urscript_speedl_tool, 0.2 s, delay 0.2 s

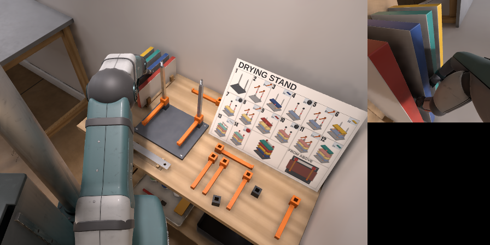R -139 773 866, 52 70 49, -75 11 65, 5, tips 15 32 124, 16 60 125, 6 44 69. Base. Camera 874, 0 79 61, 100 -1 0

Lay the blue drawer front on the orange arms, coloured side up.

speedl(in_tool([-0.032, -0.001, -0.033, 0.00, 0.00, 0.00]), a=5)
rq_move(255)
set_thumb([0.008, 0.031, -0.013])
set_index([0.008, -0.030, -0.017])
set_middle([0.000, 0.000, -0.009])
set_base([0.000, 0.000, 0.00])
